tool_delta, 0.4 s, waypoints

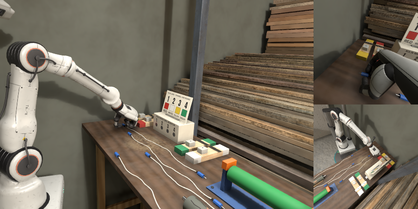R -175 445 1234, -22 91 36, 85 0 53, 10, tips 24 44 154, 25 90 157, 9 61 105, -14 57 94, -30 55 85. Base. Camera 443, 1 24 97, 100 -5 0

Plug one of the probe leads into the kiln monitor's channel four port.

R499499501500500500491t500505500i501491500m500500500r500500500l500500500 B500500500
